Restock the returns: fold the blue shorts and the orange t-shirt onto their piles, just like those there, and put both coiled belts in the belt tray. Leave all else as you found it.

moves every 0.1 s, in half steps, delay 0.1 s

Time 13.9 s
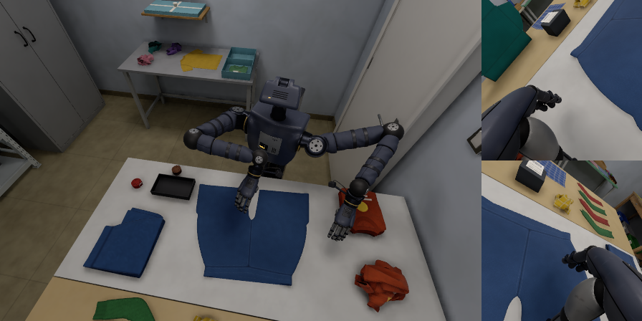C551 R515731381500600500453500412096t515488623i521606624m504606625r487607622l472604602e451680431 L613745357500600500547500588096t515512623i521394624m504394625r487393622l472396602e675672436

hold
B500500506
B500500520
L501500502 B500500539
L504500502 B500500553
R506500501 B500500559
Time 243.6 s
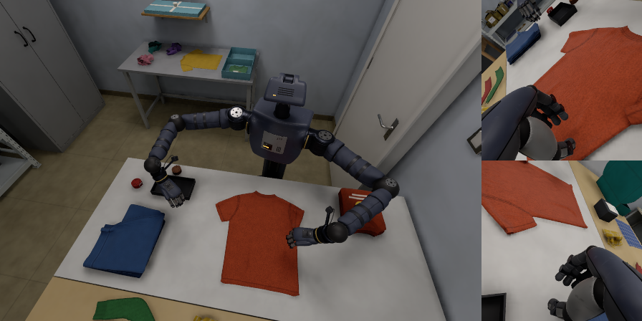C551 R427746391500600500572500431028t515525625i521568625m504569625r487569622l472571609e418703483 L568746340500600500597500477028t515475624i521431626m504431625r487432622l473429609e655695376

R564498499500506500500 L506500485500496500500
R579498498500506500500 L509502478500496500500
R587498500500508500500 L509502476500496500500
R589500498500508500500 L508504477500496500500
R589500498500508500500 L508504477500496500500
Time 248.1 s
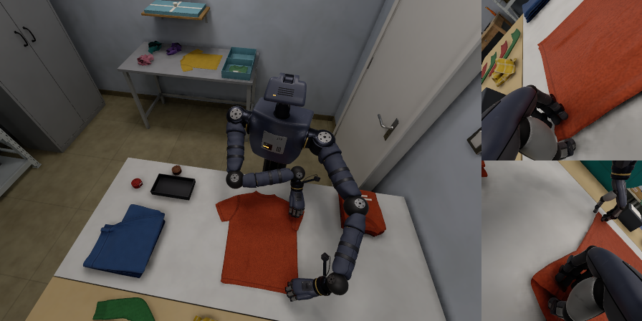C551 R580771388500600500504500400026t515526624i521567625m504568625r487568622l473570609e498730410 L565772296499600493600500491030t515476624i521431625m504431625r487431622l473428609e624708362

hold
R500500500
Rt500504500i500496500m500496500r500495500l500496500 Lt500496500i500504500m500504500r500505500l500504500
Rt500505500m500495500 Li500505500m500505500r500506500l500505500
Rt500505500i500495500r500494500l500496500 Lt500496500i500505500r500506500l500505500
Rt500505500i500495500m500495500r500494500l500496500 Lt500496500i500505500m500505500r500506500l500505500
R500500500t500505500i500495500m500495500r500494500l500496500 Li500505500m500505500r500506500l500505500
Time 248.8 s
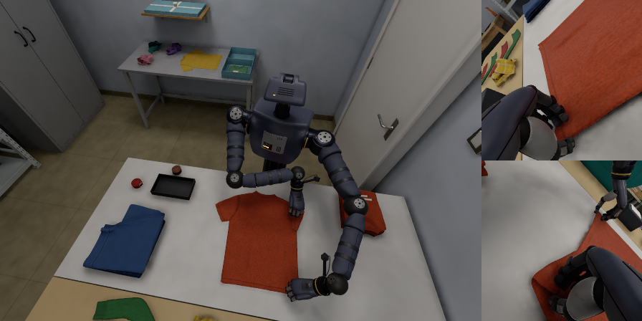C551 R580771388500600500504500400017t515531625i521563625m504563625r487563622l473566609e498731411 L565772296499600493600500491022t515472624i521435625m504435625r487436622l473432609e624708362

Rt500505500i500495500m500495500r500494500l500496500 Lt500496500i500505500m500505500r500506500l500505500
Rt500505500i500495500m500495500r500494500l500496500 Lt500496500i500505500m500505500r500506500l500505500
Rt500505500i500495500m500495500r500494500l500496500 Lt500496500i500505500m500505500r500506500l500505500
Rt500505500i500495500m500495500r500494500l500496500 Lt500496500i500506500m500505500r500506500l500505500
Rt500505500i500494500m500495500r500494500l500496500 Lt500496500i500506500m500505500r500506499l500505500
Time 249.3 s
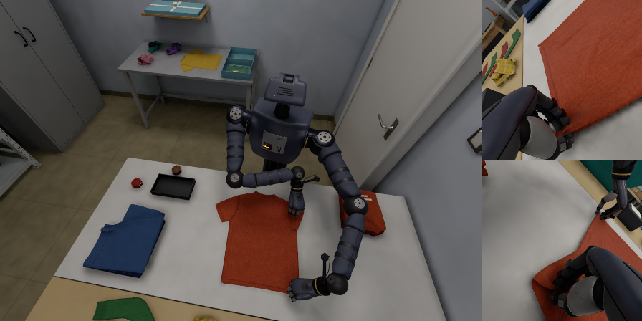C551 R580771388500600500504500400003t515537625i521556626m504556625r487554622l473560609e498731411 L565772296499600493600500491010t515467624i521442626m504442625r487445622l472440609e624708362

Rt500507500i500493499m500495500r500494500l500496500 Lt500496500i500506500m500505500r500506499l500505500
Rt500507499i500493498m500494500l500496500 Lt500496500i500506499m500505500l500505500
Rt500508499i500493498m500494500l500496500 Lt500495500i500507498m500506500l500505500
Rt501516494i499489496m501496497l500494500 Lt500494500m500506500l500505500
Rt503529487i497483493m501493495 Lt500493499i500502499
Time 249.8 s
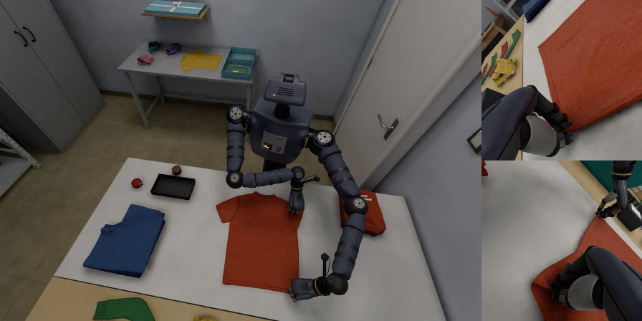C551 R580771388500600500504500400000t515539626i522553626m503550627r487547622l472554609e498731411 L565772296499600493600500491000t515464625i521448626m504449626r487453621l472448609e624708362

Rt504542480i496476489m502488493 Lt500489497i499506498m500503498
Lt502476491i498513495m501507496
Rt506540481 Lt504465483i498520491m501510494
Lt504463481i498521490m501511494
hold
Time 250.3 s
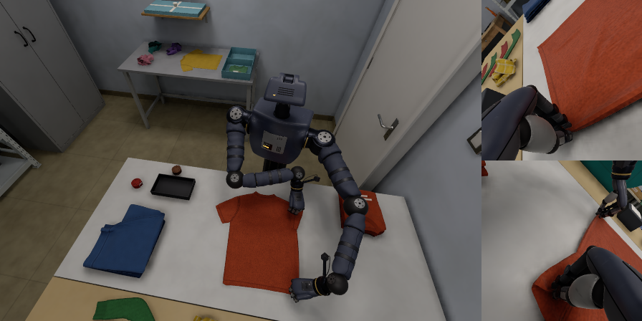C551 R580771388500600499504500400000t514542626i522552626m502549626r487546622l472549609e498731411 L565772296499600493600500491000t515461625i520449626m504452626r487453621l472451609e624708362

hold
Li498521490
R492490499 L498492501
R479470498502496499500 L496472501502500499500
R464460499502492499500 L490458500503500498500
R454464502500490500500 L484458502503500498500
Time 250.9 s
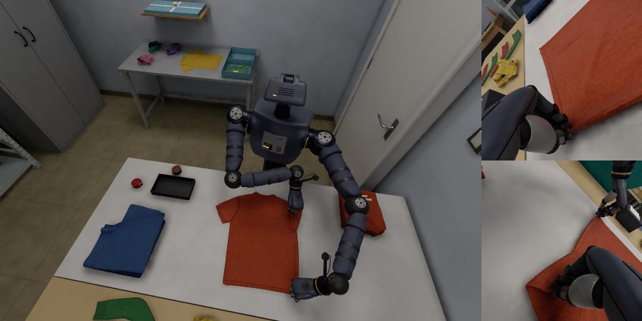C551 R577767388500600500506500400000t514542626i522552626m502549626r487546622l472549609e496730410 L565768296500600494600500491000t515460625i521449626m504452626r487453621l472451609e624707362

R448472501500490500500 L480466503502500496500
R446480501500490500500e438482504 L480478503502500496500
R457488500500492500500 L483486500502500496500
R478496501
R496500501501500502500
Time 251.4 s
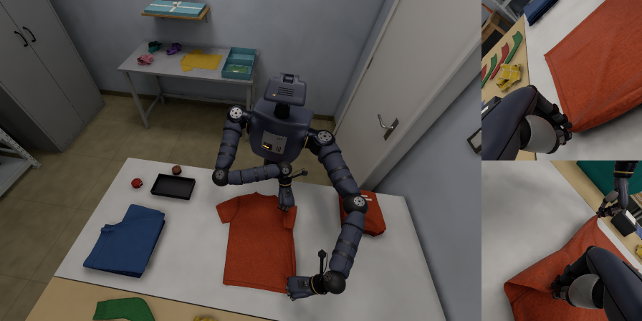C551 R564761389501600500515500401000t514542626i522552626m502549626r487546622l472549609e481726411 L560762297503600496600496491000t515460625i521449626m504452626r487453621l472451609e621703361

hold
hold
hold
hold
L498500501
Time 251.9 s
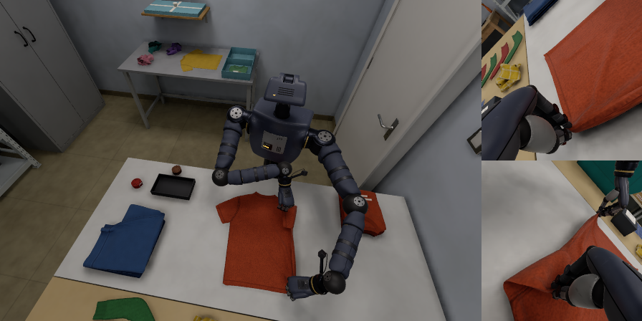C551 R564761389500600500514500401000t514542626i522552626m502549626r487546622l472549609e480726411 L560762297503600496600496491000t515460625i521449626m504452626r487453621l472451609e621703360

L498500501
hold
hold
R486496501500498500500 L493498500
R471494502500496500500 L485496504500500497500
R454492502500494500500 L475494504501500494500
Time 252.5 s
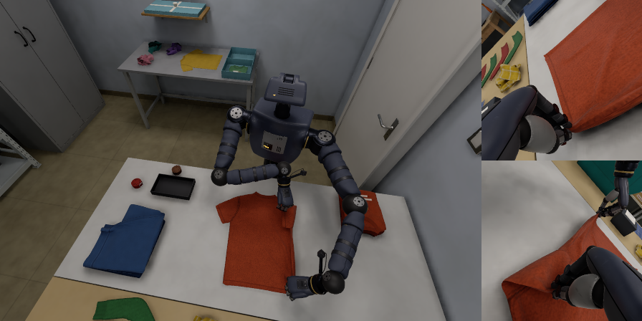C551 R562761388500600500515500401000t514542626i522552626m502549626r487546622l472549609e479726411 L559762297503600496600496491000t515460625i521449626m504452626r487453621l472451609e620703360

R441494504500494500500 L469494506501500494500
R435496504500494500500 L468496504501498494500
R437500502500492500500 L468500504501500494500
R437504502500490500500e426490535 L468504504501500494500
R437510502500490500500e428490541 L467508502502500493500e462494496
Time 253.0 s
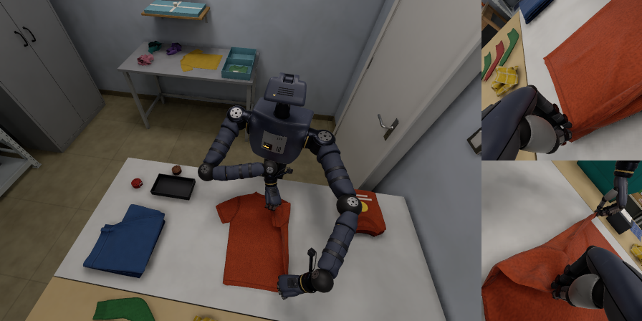C551 R546760389500600500522500402000t514542626i522552626m502549626r487546622l472549609e463725418 L551761298509600497599491491000t515460625i521449626m504452626r487453621l472451609e614701359

R438514501500490500500e432494546 L467514502502500493500
R440520503500490500500e436496551 L470518503501500494500
R441526502500490500500 L472524503501500494500
R446528501500490500500 L476526501500500493500
R458526501500492500500 L481526502
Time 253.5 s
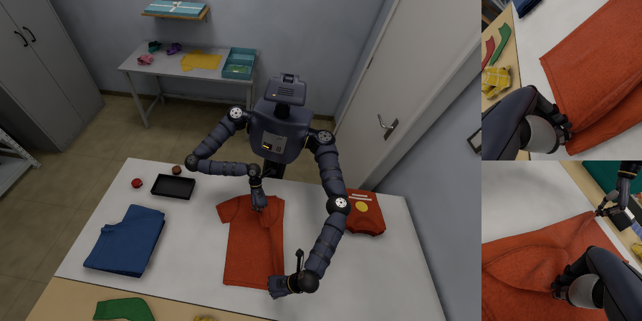C551 R530765390500600500531500405000t514542625i522552626m502549626r487546622l472549609e444723431 L543766299515599499599485491000t515460625i521449626m504452626r487453621l472451609e603702359

R470520500500494500500 L488520501498500497500
R484510499 L496510501499500498500
hold
hold
hold
hold
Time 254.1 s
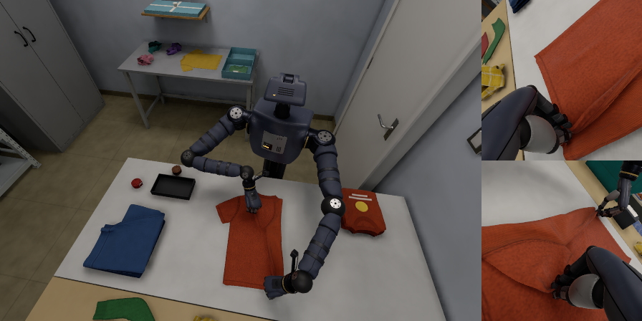C551 R524768390500600500535500406000t514542625i522552626m502549626r487546622l472549609e438723438 L541769299517599498598483491000t515460625i521449626m504452626r487453621l472451609e598704359

hold
L502500499
hold
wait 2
R501508502 L494506502500492487500
R503514500 L488510501499486478500
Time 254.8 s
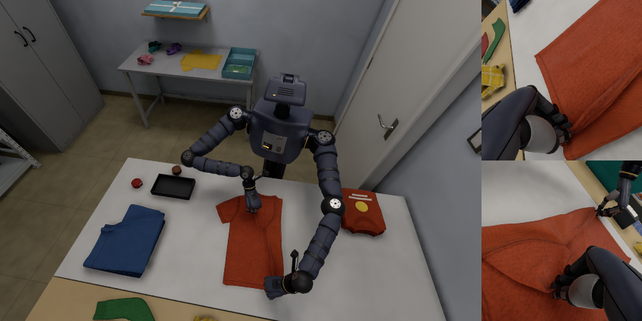C551 R524768390500600500535500406000t514542625i522552626m502549626r487546622l472549609e438723438 L541769299517599498598483491000t515460625i521449626m504452626r487453621l472451609e598704359

R500510500 L488506501498490484500
R500504500
L502502499500498500500
hold
hold
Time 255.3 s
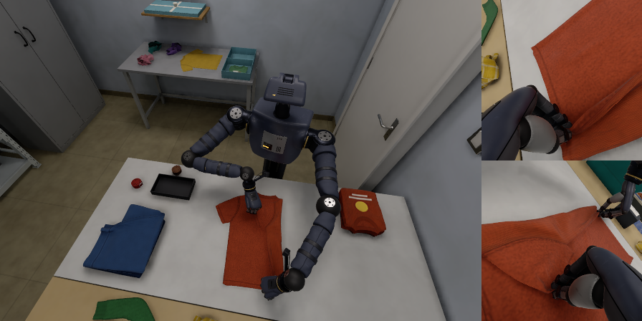C551 R525770390500600500535500406000t514542625i522552626m502549626r487546622l472549609e439725438 L540771299527596499596473499000t515460625i521449626m504452626r487453621l472451609e593703359

L498500501
hold
hold
Rt505534484i497480491m503491495r500502500l500502501 Lt504469485i498518492m501508495r500499501l500498500
Rt503515493i498494496m502501497r499511501l498508501 Lt502486493i499505497m500498498r500491501l499492501
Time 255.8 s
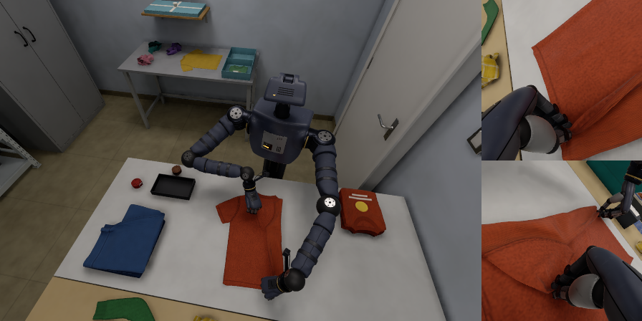C551 R525770390500600500535500406000t514542625i522552626m502549626r487546622l472549609e439725438 L540771299527596500596473499000t515460625i521449626m504452626r487453621l472451609e594703359

Rt501491499i499509500m501513500r500514500l499517501 Lt500505499i500491500m500486501r500487501l499486501
Rt502485500i499514500m501515500r500515500l500518500 Lt500513500i499486500m500483500r500484500l500485500
Rt502480500i500517500m502514500r501509499 Lt500516501i500483500m501484500r501490499
Rt500486500i500510499r500508499l501506499 Lt500512501i500490499m501492499r500492499l501494499
Rt500495499i500503499m501503500 Lt500504500i500497499m500498499r500496500l501496499
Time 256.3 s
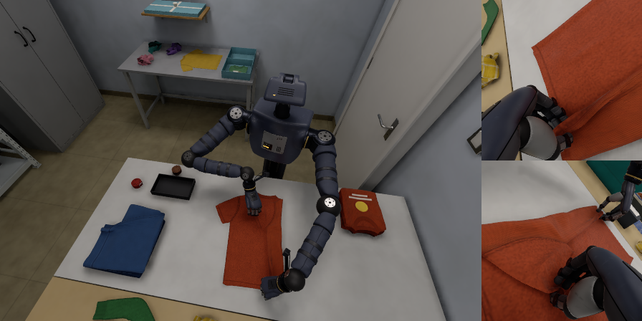C551 R525770390500600500535500406019t515531625i521565626m503564626r487563622l472568610e439725438 L540771299527596500596473499018t515469624i521436626m504436626r487437622l472435610e594703359

Ri500498500r500504500 Li500501500m500501500l501497500
Rt500501500i500498500 Lt500499500
hold
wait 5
R496494501t500492500i500509500m500509500r500509500l501509500 L487498502500500503500t500508500i500492500m500491500r500491500l500491500
R493488500500498500500t500490500i500510500m500510500r500510500l501510500 L468496504499498506500t500510500i500490500m500490500r500490500l500490500
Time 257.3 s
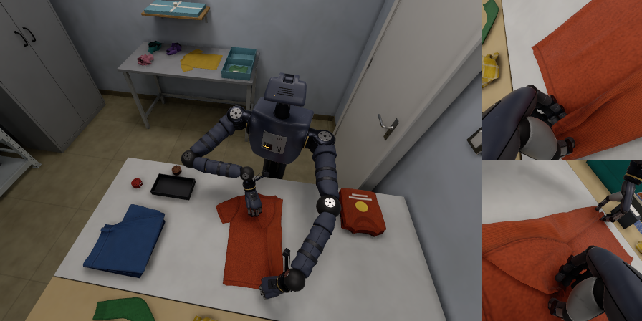C551 R525770390500600500535500406026t515526624i521567625m504567625r488568621l472569609e439725438 L540771299527596500596473499024t515473624i521433625m504434625r487433622l473431609e594703359

R483478500500492500500 L450490507494498509500
R471470502500486500500t500496500 L440482510491498512500t500504500
R458466504500482500500 L438470511491498514500
R451466504500478500500 L441466512491500514500e502480499
R445472504500472500500 L446470511491500512500
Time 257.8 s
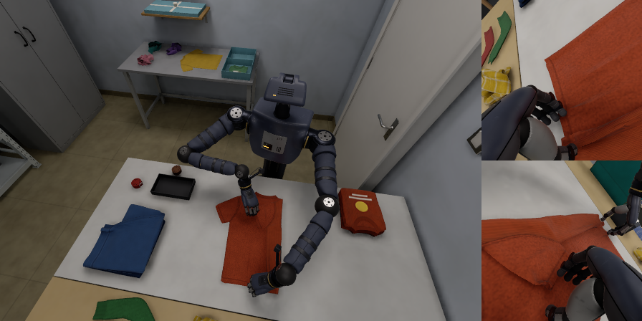C551 R518764390500600500543500410046t515516624i521577625m504577626r487578622l473579609e433718443 L526767301518598495598482502044t515483624i521424625m504424625r487423622l473421609e592702359

R444482505502470499500 L448478511492498509500
R442490506502470499500 L453486510492498509500
R443492508500468500500e472468553 L456488511493498508500
R443494508500468500500e479468546 L458490511492498506500
R443496508500468500500 L460492510492498506500
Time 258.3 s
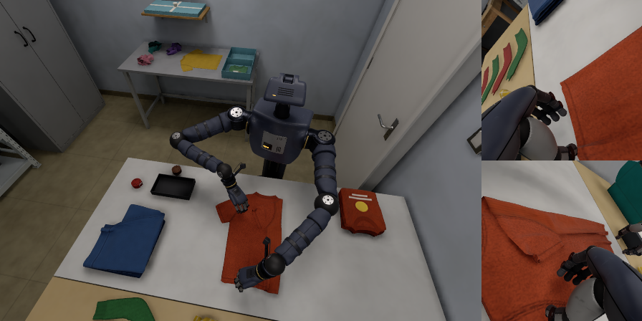C551 R503759392500600500566500425046t515516624i521577625m504577626r487578622l473579609e423708458 L512761304510599488599491504044t515483624i521424625m504424625r487423622l473421609e590699359

R443498508500468500500 L460494510493500508500
R443498508501468502500 L459496508493500508500
R445502506501468502500 L457500510494498505500
R448506507500466500500 L454506509495498504500e466498508
R448514507500466500500 L453512510495500504500
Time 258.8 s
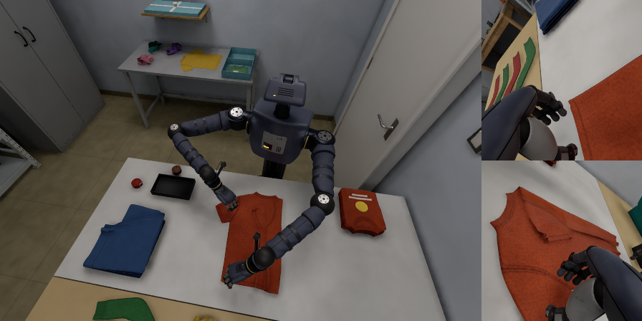C551 R488759394500600500585500448046t515516624i521577625m504577626r488578622l473579609e420705468 L501760306504598481600497506044t515483624i521424625m504424625r487423622l473421609e585699360

R449520508500468500500 L454516509495500504500
R459520506500476500500 L463518508495500504500
R471516504500482500500 L474514505
R486508501 L487508502
hold
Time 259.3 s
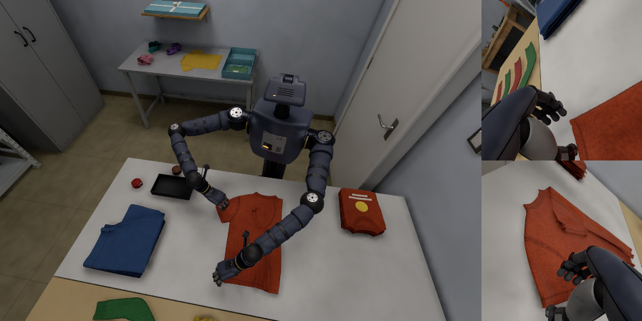C551 R476763396501600500596500471046t515516624i521577625m504577626r488578622l473579609e419707471 L490764308502597477600500506044t515483624i521424625m504424625r487423622l473421609e576702363

L500500500
R501500502
R498502501 L498502501
R492510503 L491508502
R489520506 L483516500
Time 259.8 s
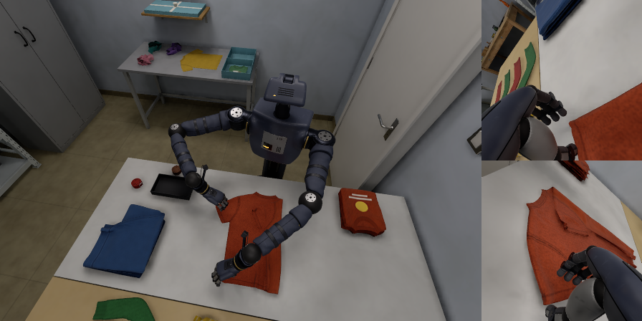C551 R475764395500600500596500472046t515516624i521577625m504577626r487578622l473579609e419708471 L489764308502597477600500506044t515483624i521424625m504424625r487423622l473421609e575702363

R489526506 L482524499
R491528504 L484526499
R495528504 L492526499
R498528504 L496528498
R500516503 L497516500
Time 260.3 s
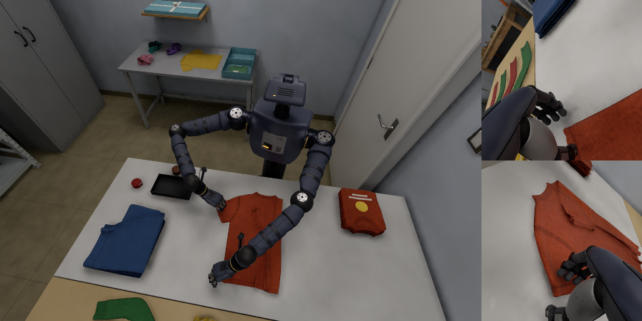C551 R472770397500600500596500472046t515516624i521577625m504577626r487578622l473579609e420710472 L485771308502597478600499506044t515483624i521424625m504424625r487423622l473421609e568707367

R500506500 L498506501
hold
R500502500
Ri500501500
Rt500506500i500496500m500496500r500496500l500496500 Lt500495500i500504500m500504500r500505500l500503500
Ri500495500m500495500r500495500l500495500 L503504500t500494500i500505500m500505500l500504500
R502502499r500495500l500495500 Lt500494500r500505500
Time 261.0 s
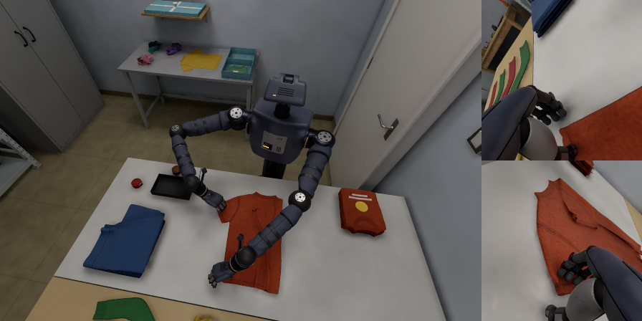C551 R472772397500600500596500472044t515517624i521576625m504577625r488577622l473579609e420711472 L485772308501597477600500506042t515482624i521424625m504425625r487424622l473422609e567709368

Rt500505500i500495500m500495500r500495500l500495500 L504504499t500495500i500505500m500505500r500505500l500504500
R503502498t500504500i500495500m500496500r500495500l500495500 L504504499t500496500i500505500m500505500r500505500l500504500
Rt500504500i500495500m500496500r500495500l500495500e499490496 L506504498t500496500i501505500m500505500r500505500l500504500
R502502499t500504500i500495500m500496500r500495500l500495500 Lt500496500i501505500m500505500r500505500l500504500
R502502499t500504500i500495500m500496500r500495500l500495500 L504504499t500496500i500506500m500505500r500505500l500505500
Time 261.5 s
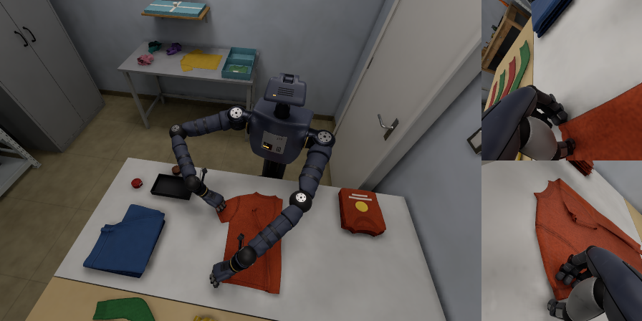C551 R473772397501600500596499472029t515525625i521569625m504569625r488569622l473570609e420710472 L485772308501597477600500506028t515474624i521430626m504433625r487432622l473428609e568709368

R503502498t500505500i500495500m500496500r500495500l500495500 L506504501t500496500i500506500m500505500r500505500l500505500
Rt500505500i500495500m500496500r500495500l500495500 Lt500496500i500506500m500505500r500506500l500505500
R500502497t500505500i500495500m500496501r500495500l500495500 L506504498500500500500t500496500i500506500m500505500r500506500l500506500
R500502497t500505500i500495500m500496501r500495500l500495500 Lt500495500i500507500m500505500r500506500l500506500
R502502499t500505500i500495500m500496500r500495500l500495500 L504504499t500495500i500507500m500505500r500506500l500506500
